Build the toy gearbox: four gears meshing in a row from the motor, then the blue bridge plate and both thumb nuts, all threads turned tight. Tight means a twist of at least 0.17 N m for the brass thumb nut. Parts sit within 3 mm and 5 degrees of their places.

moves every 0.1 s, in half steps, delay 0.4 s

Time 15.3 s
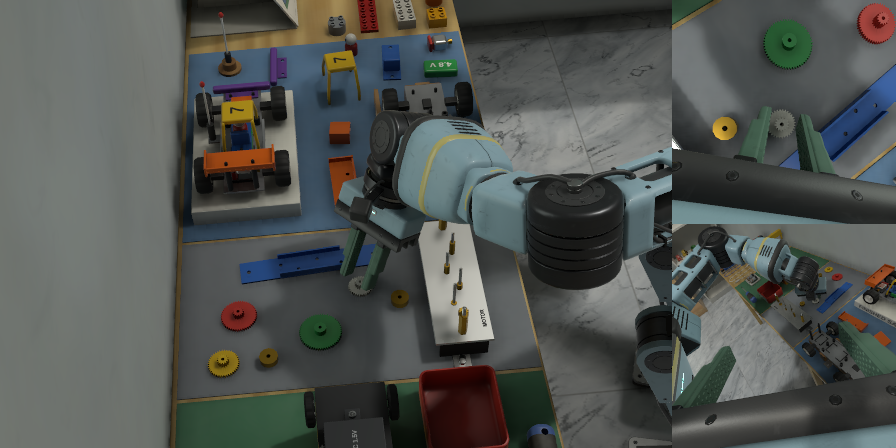C549 R561683544466547419411510544110e592718634 L495772460469589467427500569028e552697417

L501500502500500500472
hold
hold
hold
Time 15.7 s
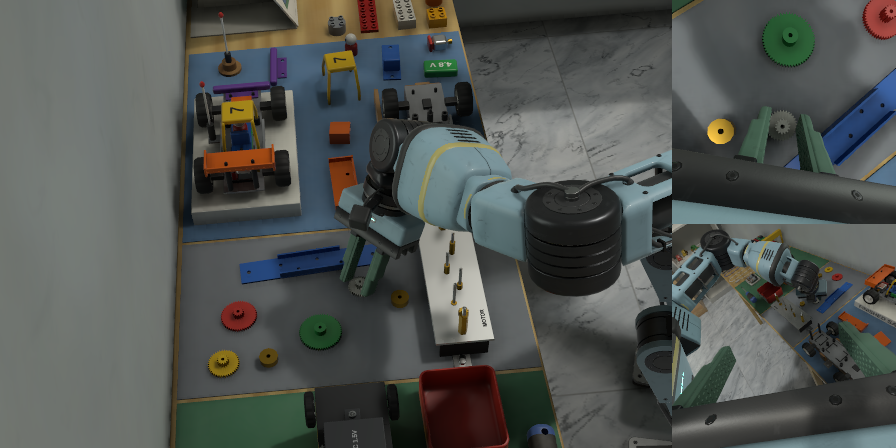C549 R561683544466547419411510544110e592718634 L495774460469589467428500569028e552700417

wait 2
L500486500
L503470497
L514450493500498500500
L530438487500494500500
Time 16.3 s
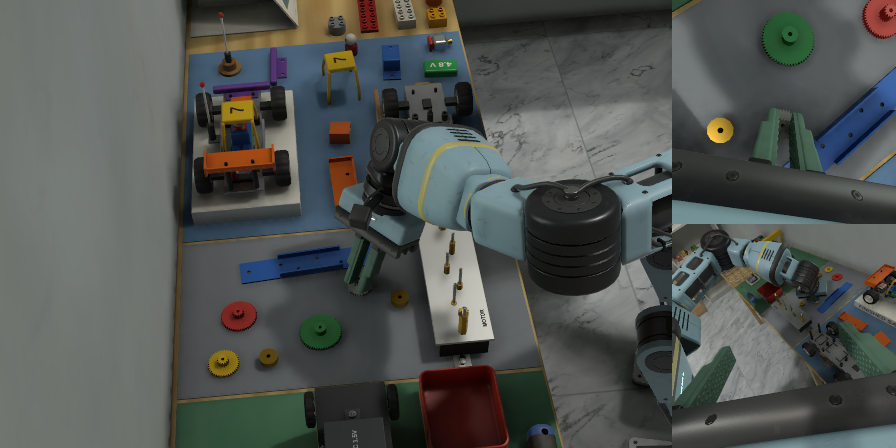C549 R561683544466547419411510544110e592718634 L495774460469589467428500569012e552700417

L553442475500490500500
L571454467499486498500e534488452
L580462461499484498500
L582464461499484498500
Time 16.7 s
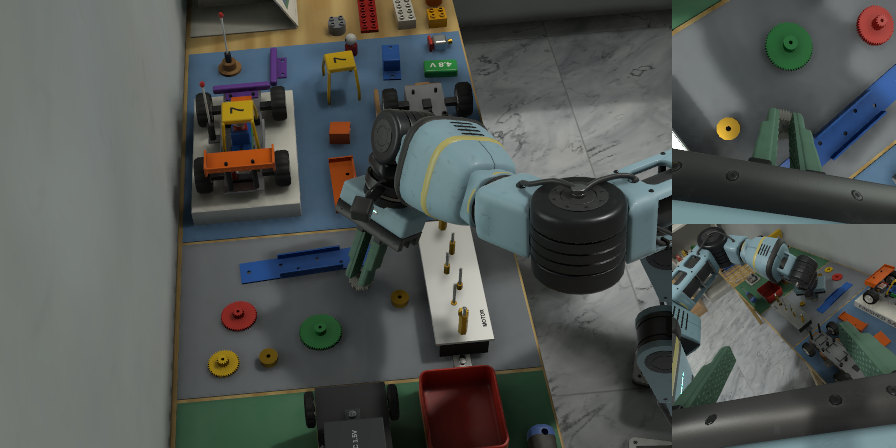C549 R561683544466547419411510544110e592718634 L496770460469589467428500569012e553697415

L580466463500484500500
L573470466500486500500
L551488476499490498500
L527504486499494498500
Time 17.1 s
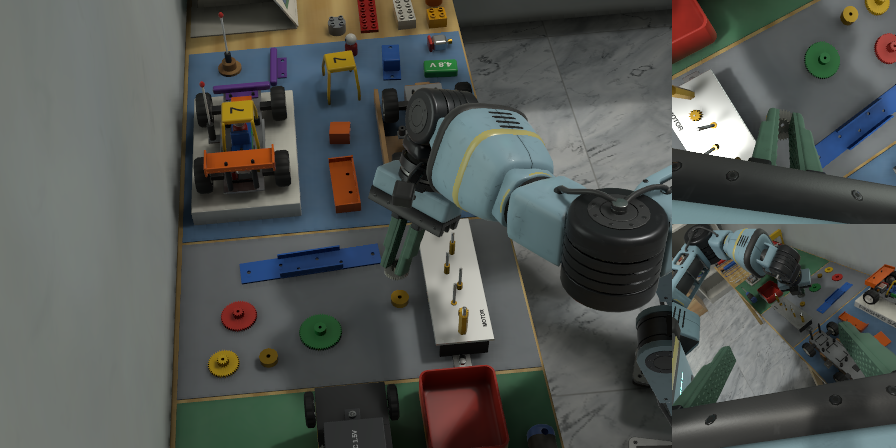C549 R561683544466547419411510544110e593718634 L510757453472589465422500562012e560693406

L511508496
hold
hold
hold
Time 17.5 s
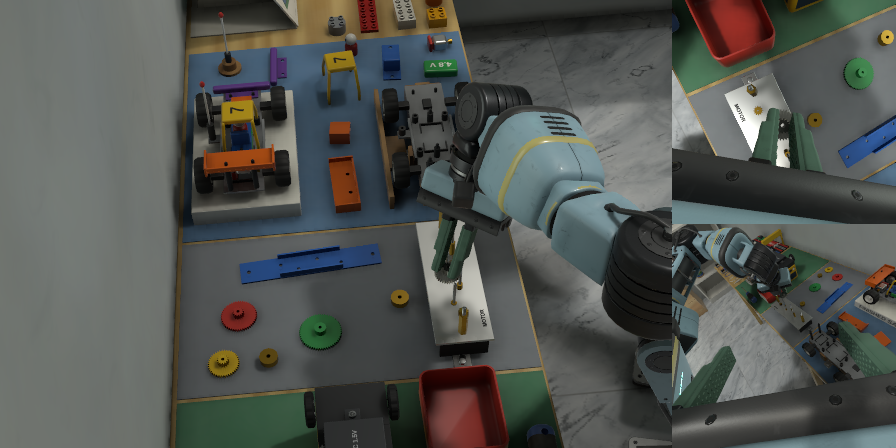C549 R561683544466547419410510544110e593718634 L524751447475589462416499555012e569692397

L499502498
L499506498
L501508497
L501510497
L502512499
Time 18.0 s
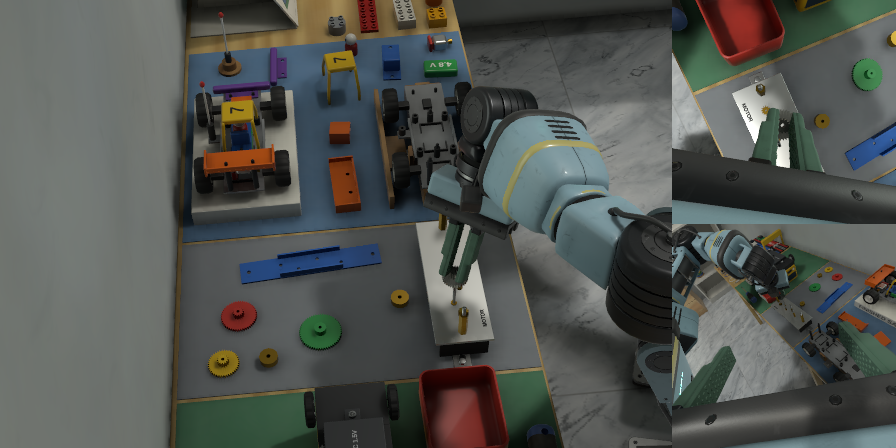C549 R561683544466547419411510544110e593718634 L526752446476589462415500553012e569692396

L500512500e498510501
L500512500e498510501
L500512500e498508501
L500510500
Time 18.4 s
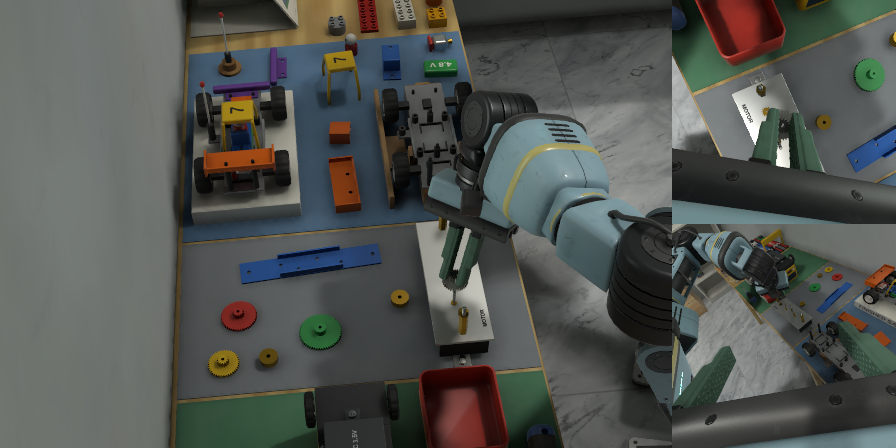C549 R561683544466547419411510544110e593718634 L526754445476589462416500554012e569693396

L500512500
L500512500
L500512500
L500512500
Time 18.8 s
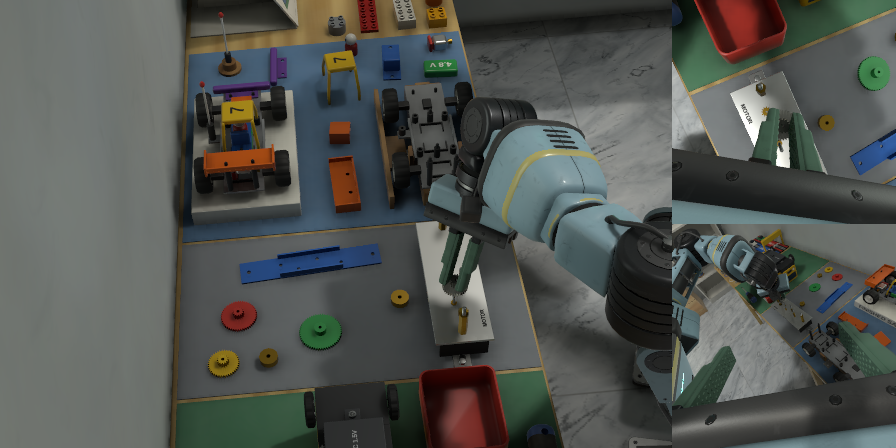C549 R561683544466547419411510544110e592718634 L526756445476589462416500554012e569694396

L500512500
L500510500
L500510500
L500512500
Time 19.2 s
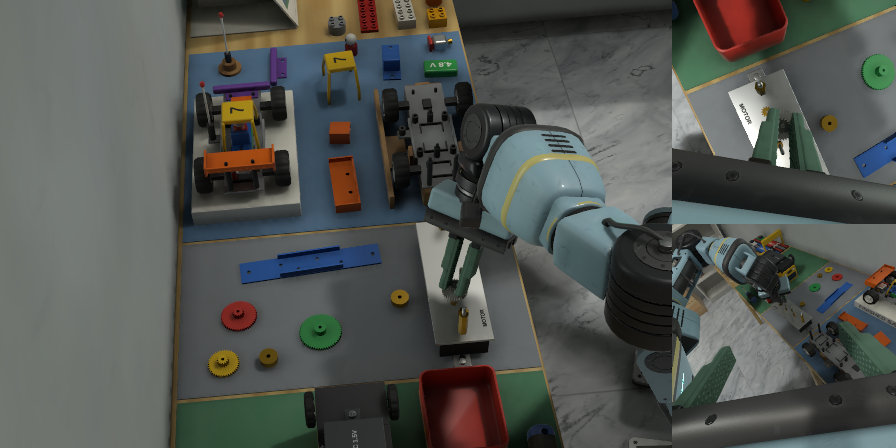C549 R561683544466547419411510544110e592718634 L526759445476589462415500553012e569695396

L500512500
L500512500
L500510500
L500508500
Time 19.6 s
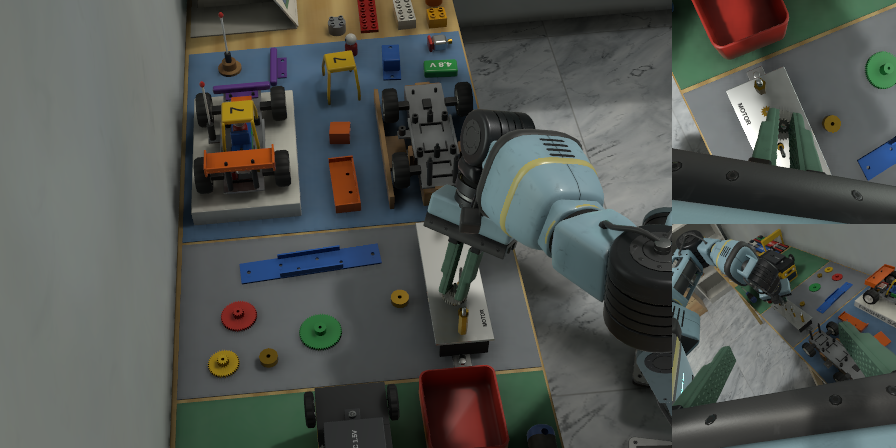C549 R561683544466547419411510544110e592718634 L526761445476589462416500553012e568696397

L500508500
hold
hold
hold
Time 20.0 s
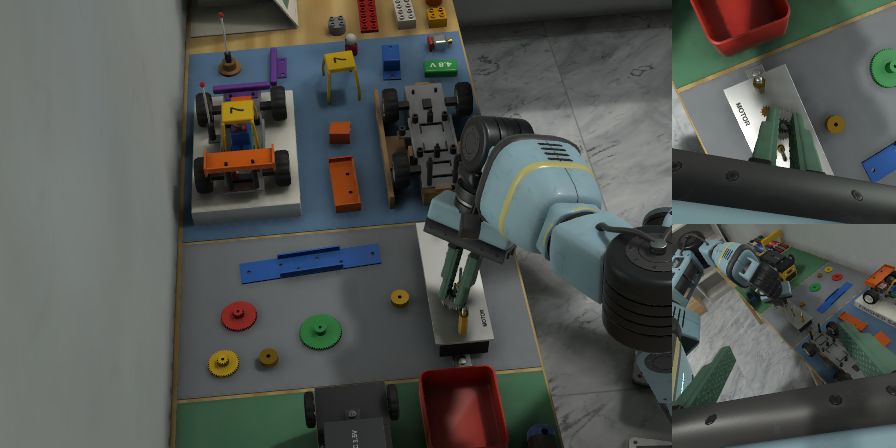C549 R561683544466547419411510544110e592718634 L526764445476589462416500554012e568696397

L500500500500500500510
L500500500500500500506
hold
hold
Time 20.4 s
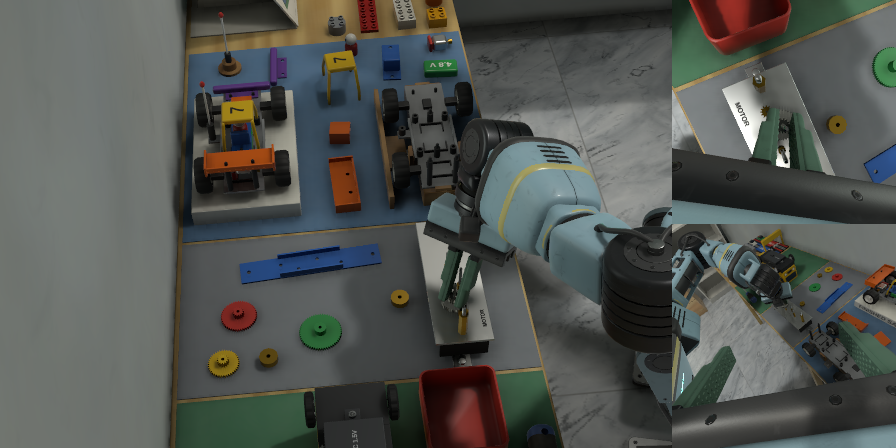C549 R561683544466547419411510544110e592718634 L526765445476589462416500553012e568697397

L500492500
L500476500
L498454501
L498432501
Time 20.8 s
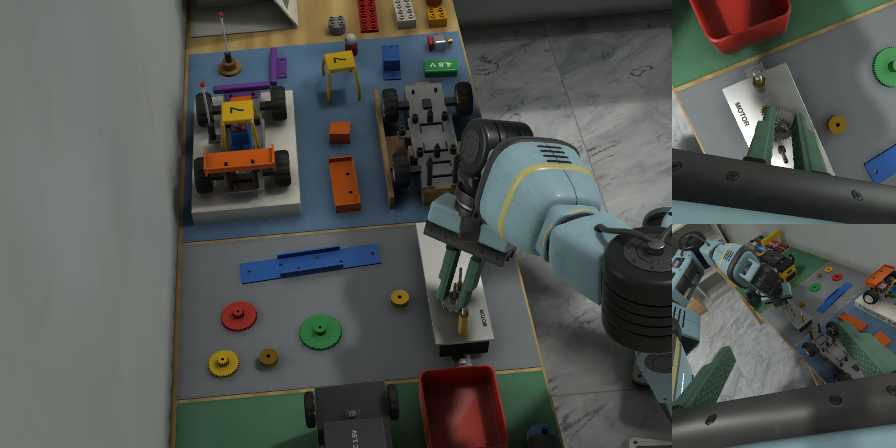C549 R561683544466547419411510544110e592718634 L526765445476589462416500553018e568697397

L479430495498504501510e508480497
L447446489496512501500e501488502
L420476484494520502500e494494506
L402498481495524504500e489498510
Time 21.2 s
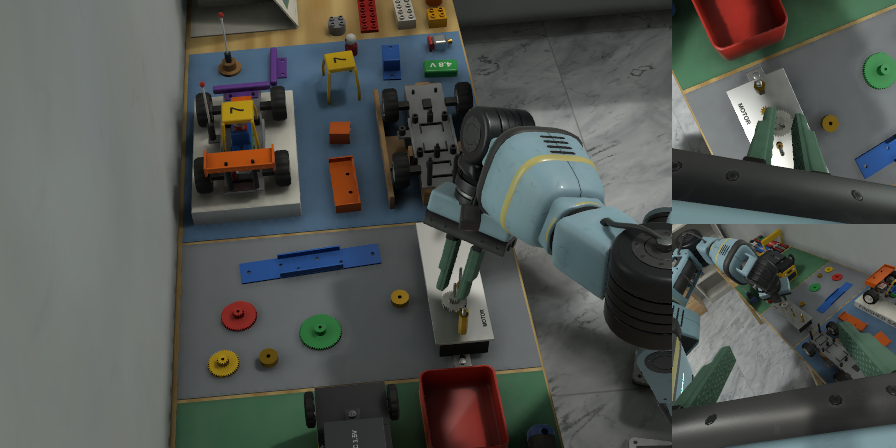C549 R561683544466547419411510544110e592718634 L526758445476589462416500554018e568695397

L395514480496526506500e484506514
L393518478494526506500e481508517
L393518478494526506500e479506520
L393518480496526506500e476510523
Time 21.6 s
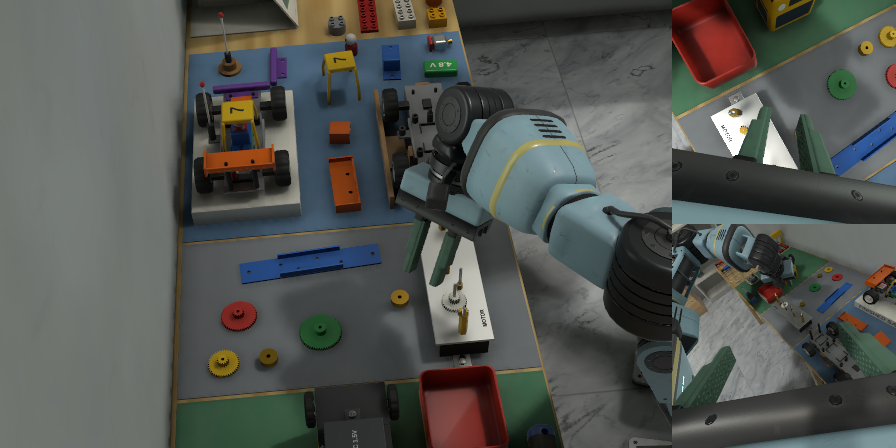C549 R561683544466547419411510544110e592718634 L514749443471588462422500562028e569692397

L393516480496526508500e478510523
L393518480496528508500e474510528
L394518482494528508500e470514534
L394518482496526508500e470518536
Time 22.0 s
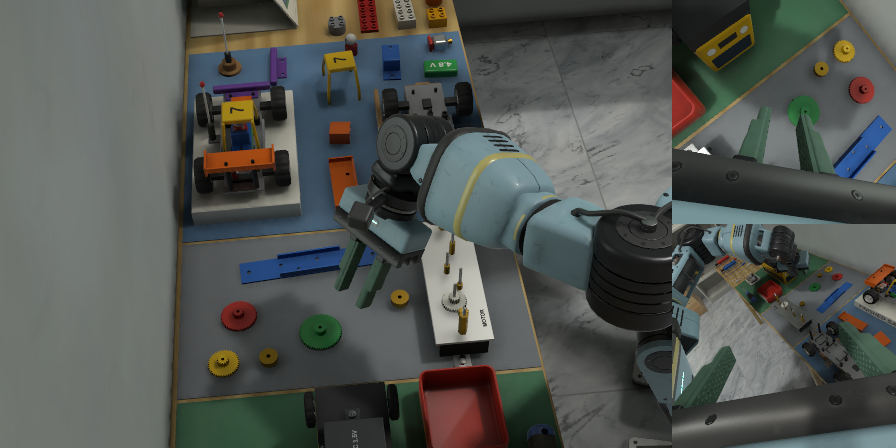C549 R561683544466547419411510544110e592719634 L494752439462586465433501574028e565693401

L398522481496526508500e466522542
L400524482496526508500e466526548
L423530487498520505500e474534541
L458532494499510504500e482524527
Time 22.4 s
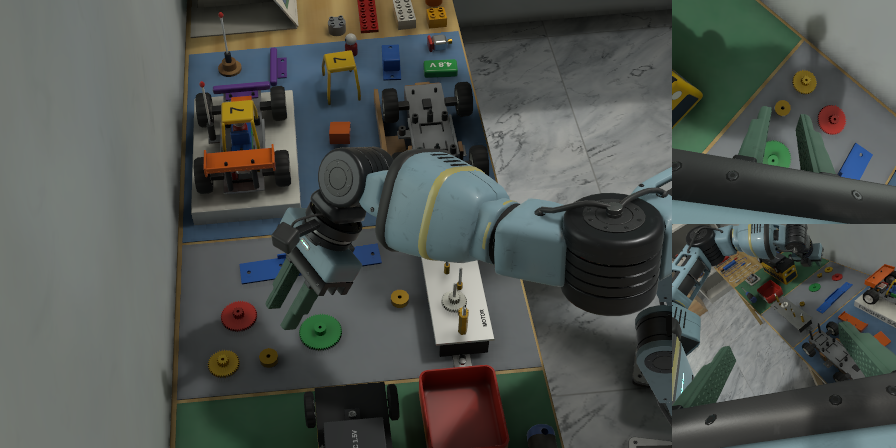C549 R561683544466547419411510544110e592718634 L468756434451583472450500587028e559695407

L485528499e495518510
Le499508503
L500504500
hold
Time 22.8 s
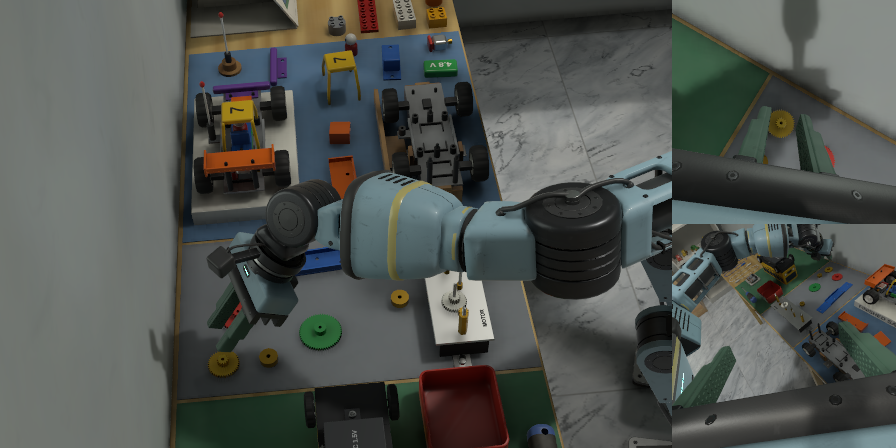C549 R561683544466547419411510544110e592718634 L450761431445581479464500593028e552700416

hold
hold
L498514501
L496530501
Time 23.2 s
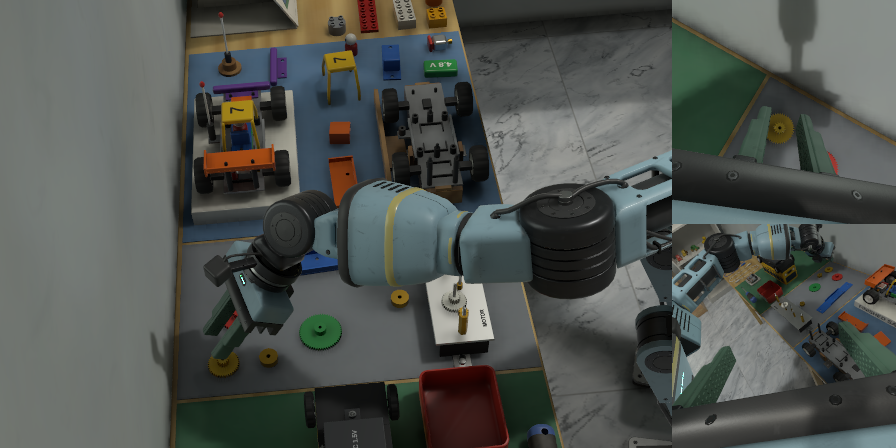C549 R561683544466547419411510544110e592718634 L449763431444580479465500594028e551702418

L496540501
L498538501500502500500
L500530500
L500520500
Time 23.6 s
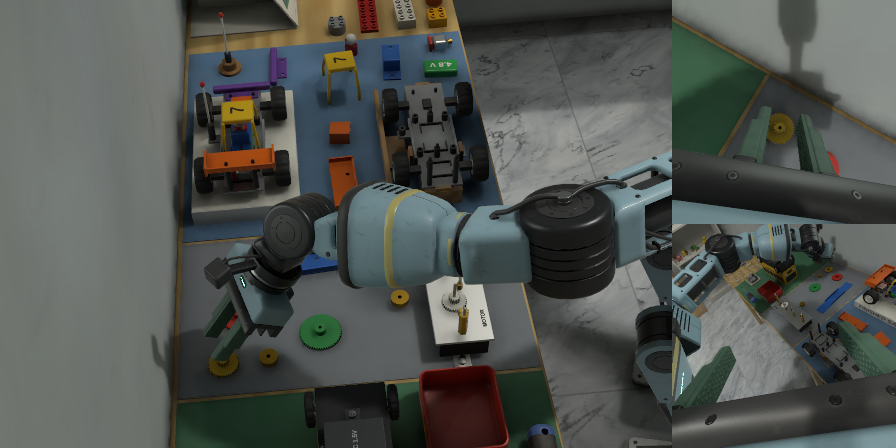C549 R561683544466547419411510544110e592718634 L449765431444580479465500594028e551703418

L500510500
hold
hold
L500500500500500500472
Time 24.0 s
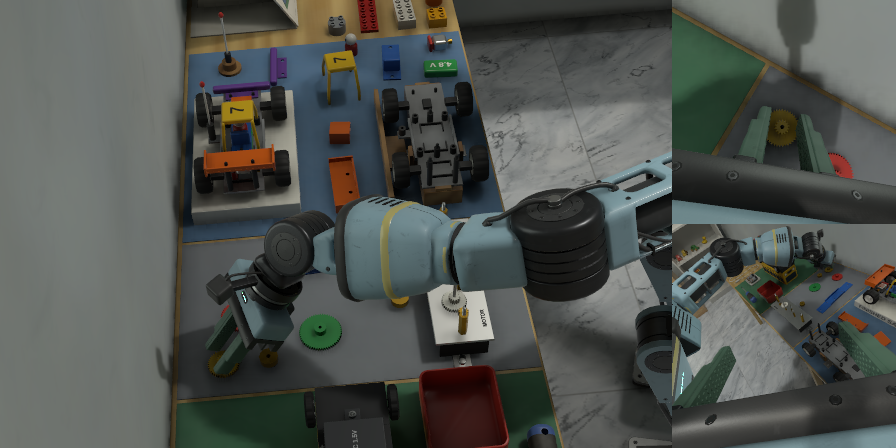C549 R561683544466547419411510544110e592718634 L448772431444580479465500594028e550706420

hold
hold
hold
hold
hold
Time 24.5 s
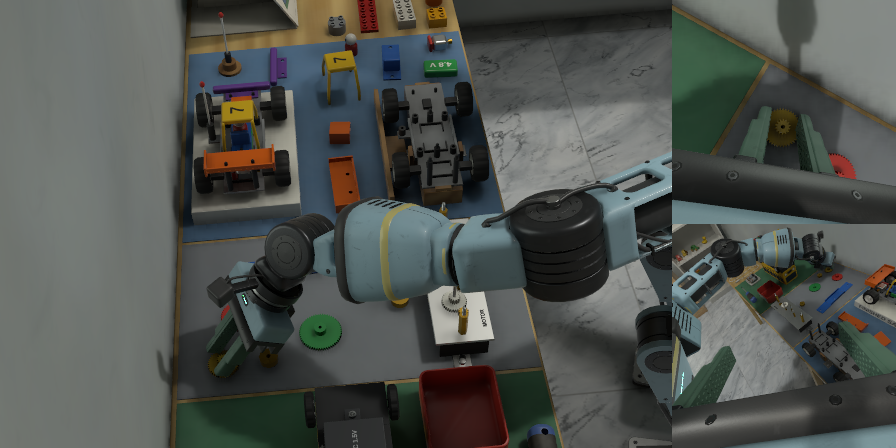C549 R561683544466547419411510544110e592718634 L448774431444580479465500594021e550707420

L501484502
L508468504
L537458510500496500500
L572458517500494500500e534464441
L593464522500494500500e543470434
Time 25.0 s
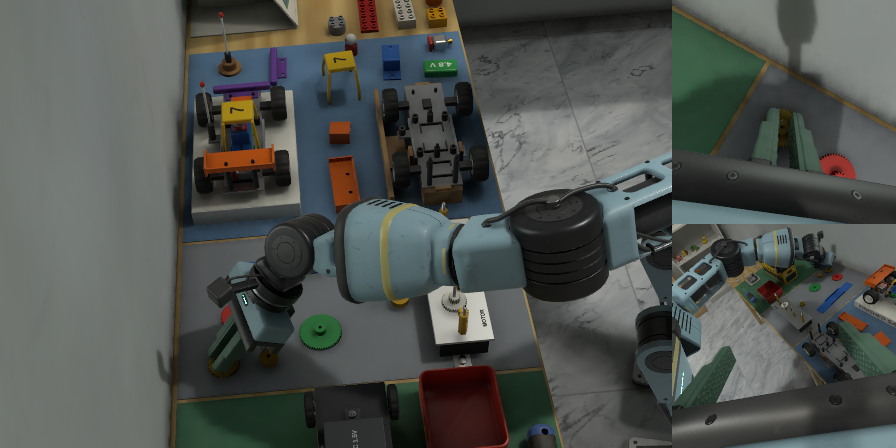C549 R561683544466547419411510544110e592718634 L449773431444580479465500594012e550707420

L602474525499494498500e544480438
L605478527499494498500e542486449
L605478529501494497500e539492454
L605478529502492499500
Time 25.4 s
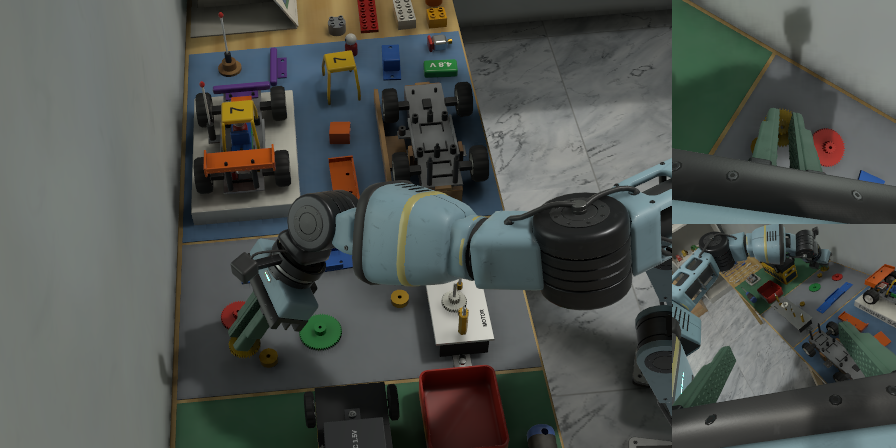C549 R561683544466547419410510544110e592718634 L459765434444580478463500593012e554701413

L605478529500492500500
L605478527499492498500
L605480527499492498500
L605480529499492498500
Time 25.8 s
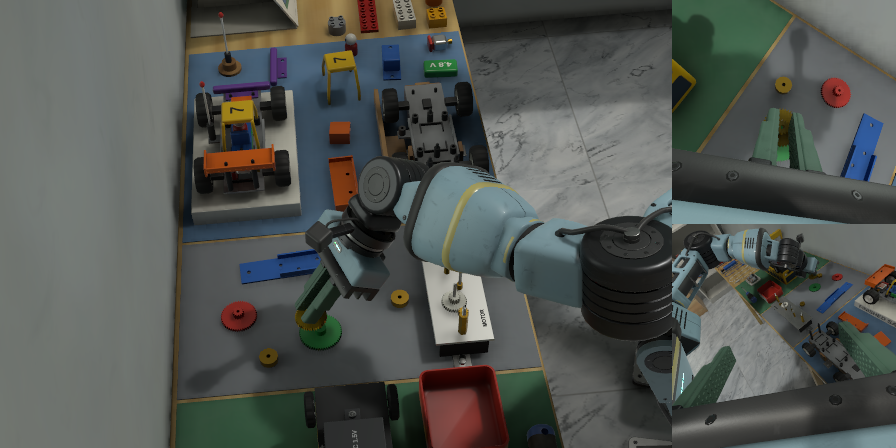C549 R561683544466547419411510544110e592718634 L481760440445580476459500591012e563697401

L605478529499494498500
L603478527499494498500e508498493
L598482525501494497500
L570498518501494497500
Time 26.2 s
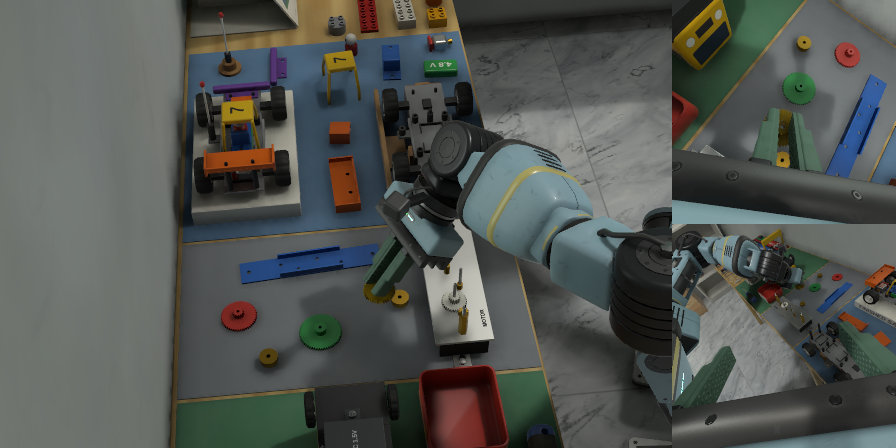C549 R561683544466547419410510544110e592718634 L503755446446580472454500589012e570696395

L539510509500496500500
L517512505
hold
hold
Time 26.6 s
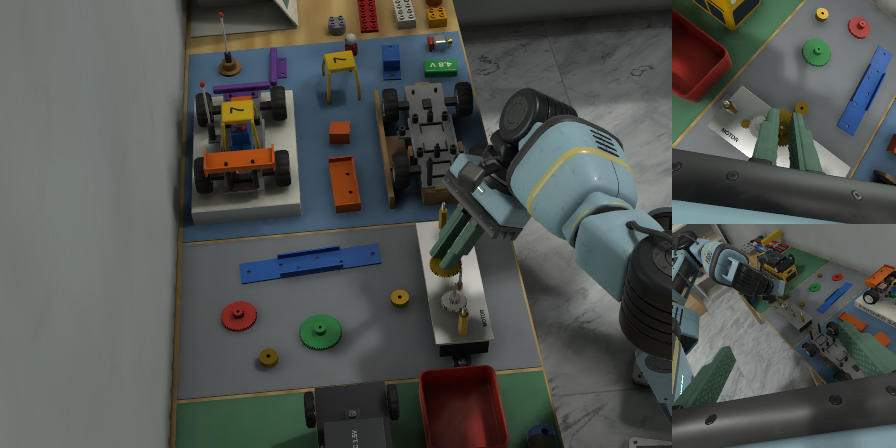C549 R561683544466547419411510544110e593718634 L524750451448580471451500587012e572695394

hold
L500502500
L500504500
L502508499
L500510500
L500510500
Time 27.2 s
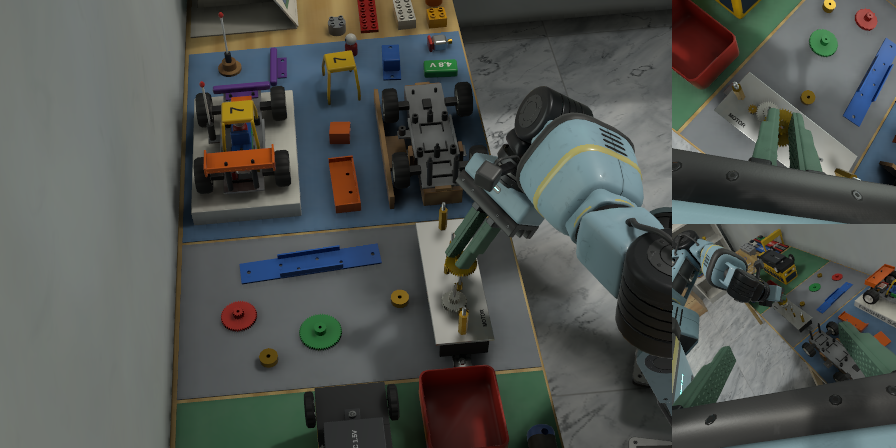C549 R561683544466547419411510544110e593718634 L528752452448580470449500586012e571695394

L500510500
L500512500
L500512500
L500512500
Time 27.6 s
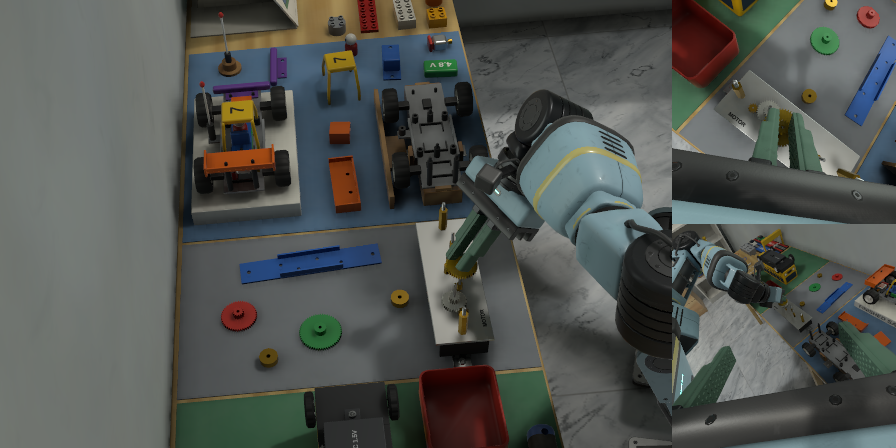C549 R561683544466547419411510544110e593718634 L528754452448580470450500586012e571695394

L500512500
L500510500
L500510500
L500512500
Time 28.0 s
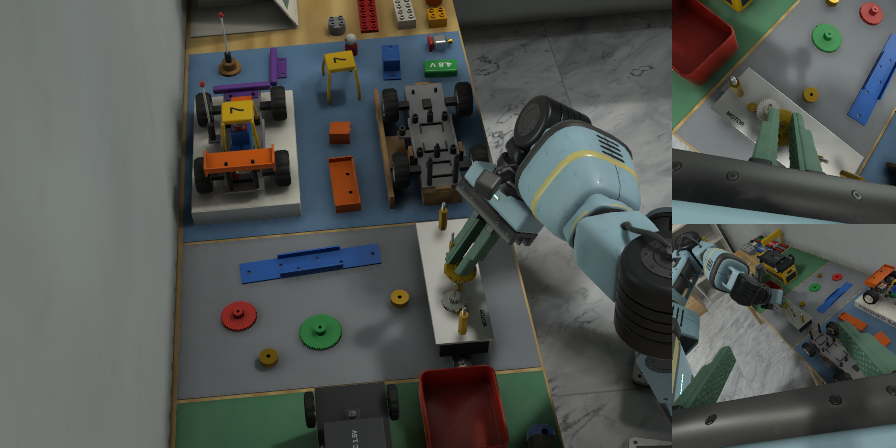C549 R561683544466547419411510544110e593718634 L528756452448580470449500586012e570696395

L500512500
L500510500
L500510500
L500510500
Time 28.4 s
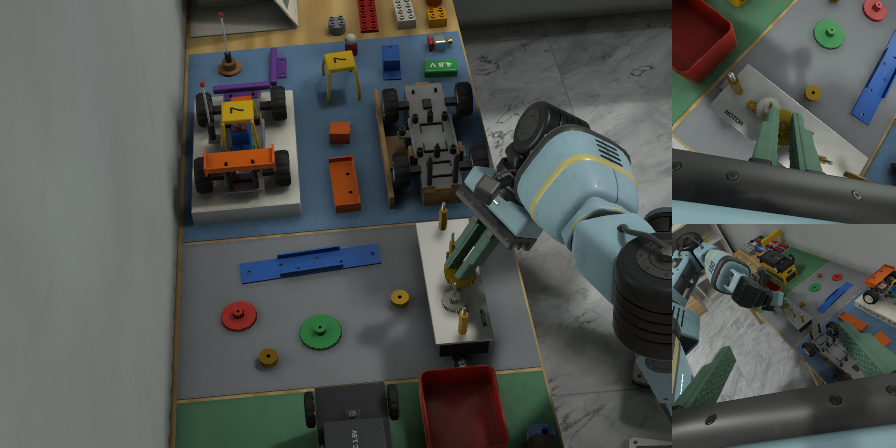C549 R561683544466547419411510544110e593718634 L528758452448580470449500586012e570697395

L500510500
L500508500
L500508500
hold
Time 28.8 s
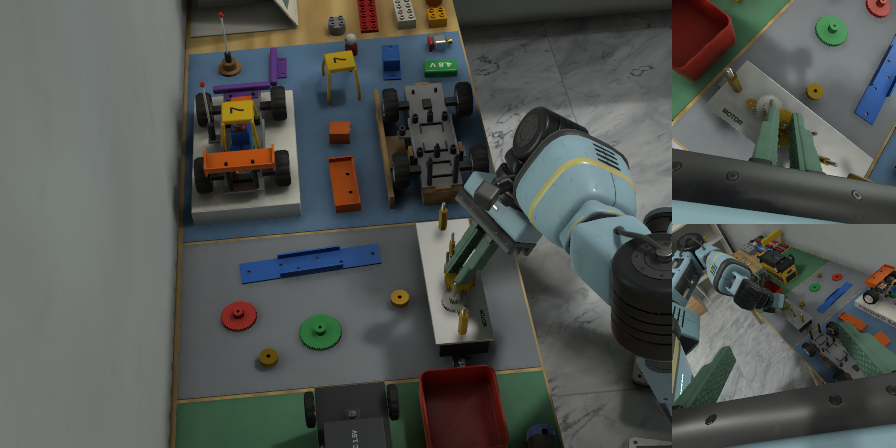C549 R561683544466547419411510544110e593718634 L528761452448580470449500586012e570697395

hold
hold
L500504500499500498510
L500504500499500498506
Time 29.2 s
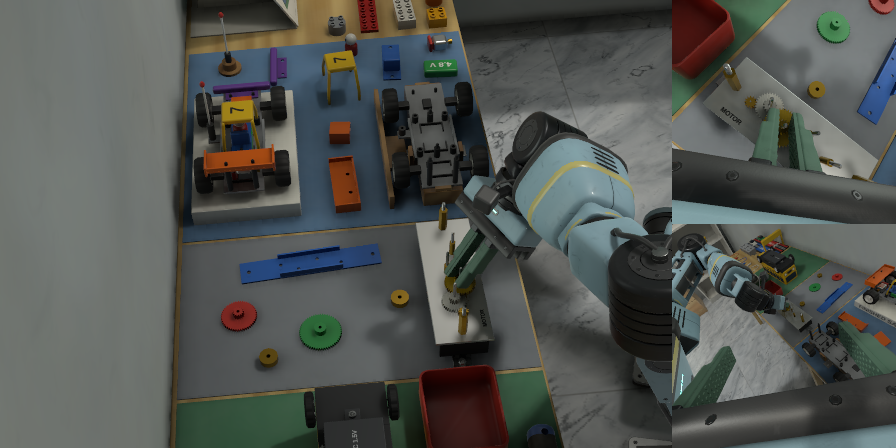C549 R561683544466547419411510544110e593718634 L528763452448580470449500586012e569698395

hold
hold
L500492500
L500478500
L498456501
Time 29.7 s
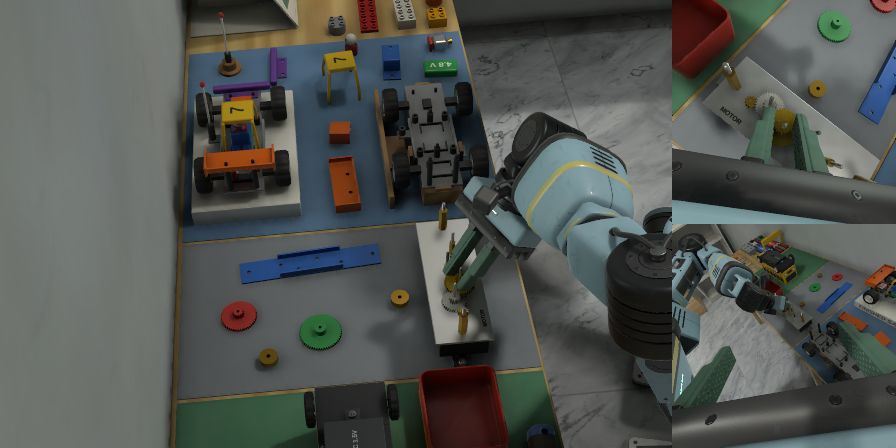C549 R561683544466547419411510544110e593718634 L528763452448580469449501586018e569698396

L491432499501504502500e518484490
L468438499501512502510
L436468499499524503500
L411494500497532503500
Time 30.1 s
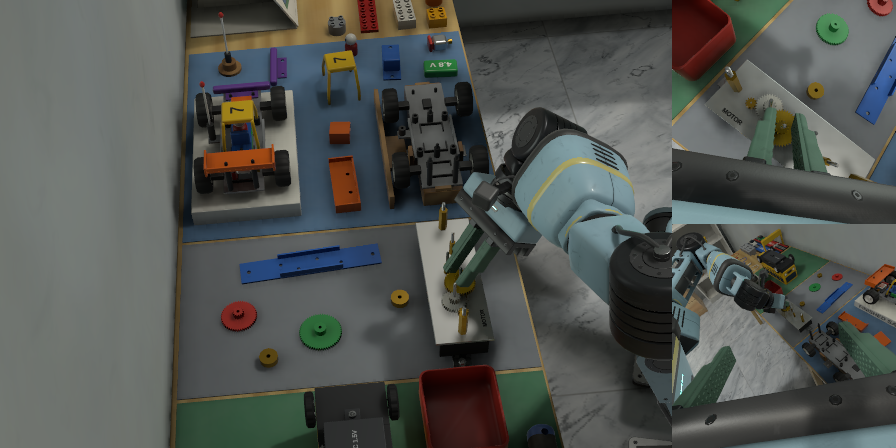C549 R561683544466547419411510544110e593718634 L528760452449580469450501586018e569697395

L404512498497536503500
L404518498499536504500
L404518498499536504500
L404520498499536504500e492514503
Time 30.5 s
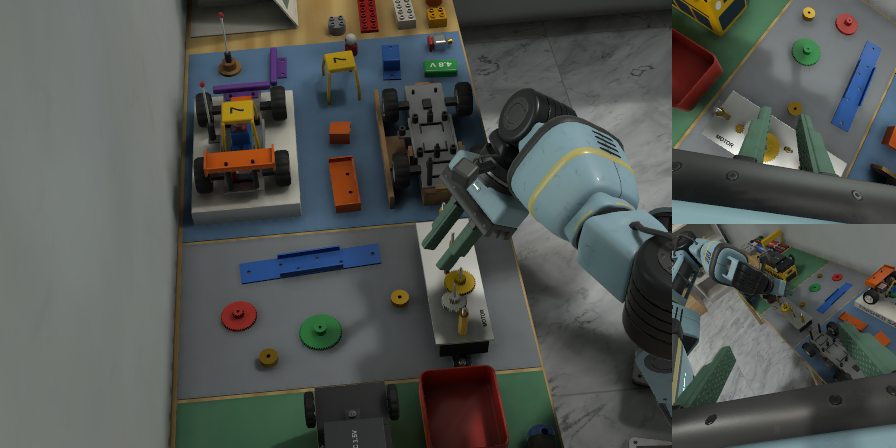C549 R561683544466547419411510544110e592719634 L518750452444579476460500592028e573694393

L406520499499536504500
L406520499500536506500
L406520499500536506500
L406520499499536504500
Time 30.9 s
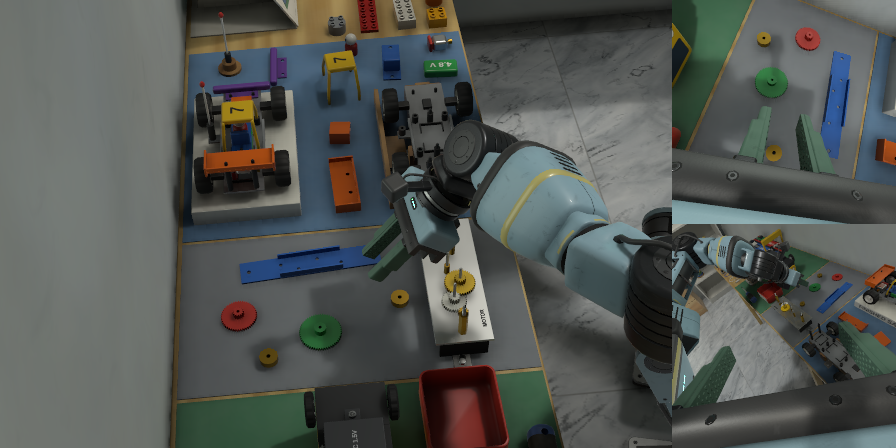C549 R561683544466547419411510544110e592719634 L498753452438578491486500599028e573695393

L407522501501538504500
L411520501501536504500e462512537
L419518499501532504500e465524538
L428516500501528504500e465528540
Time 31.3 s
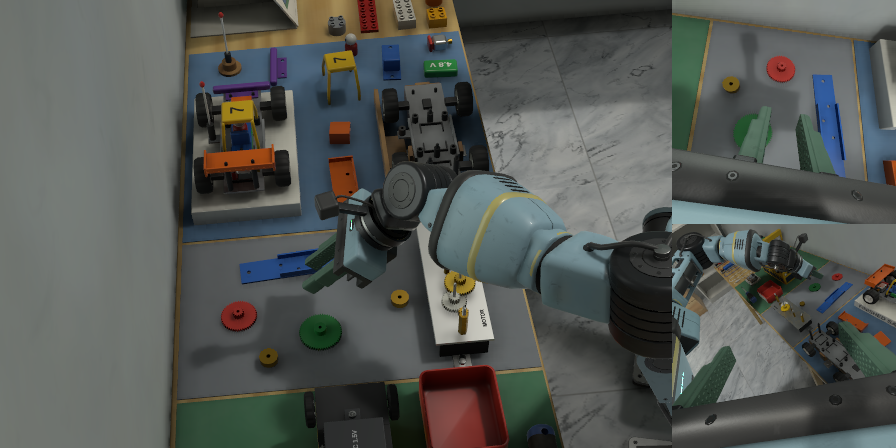C549 R561683544466547419411510544110e592718634 L480757452435576505508500600028e569697396

L447518500501520504500
L466516501501512504500
L485512501501506502500
hold
